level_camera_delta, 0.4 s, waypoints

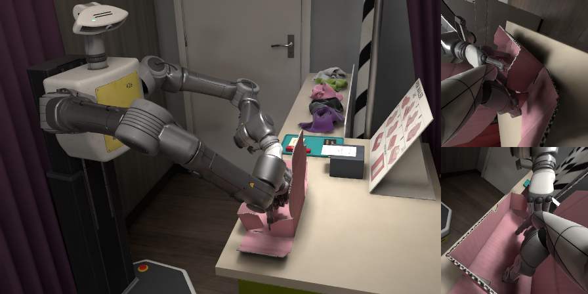R 109 714 1065, 1 100 1, 31 -1 95, 63, tips 10 -4 133, 17 102 136, 7 47 76, -11 44 68. L 183 697 1181, 63 75 -20, 31 0 95, 0, tips 19 -44 122, 20 -58 124, 7 -48 68, -11 -47 60. Base. Camera 1581, -3 41 91, 100 7 0

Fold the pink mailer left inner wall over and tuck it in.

R499520498500500501496t500504501i500500500m500500502r500500502 L500516500501500501501t502486493i502513492m500501501r499501500 B500500500
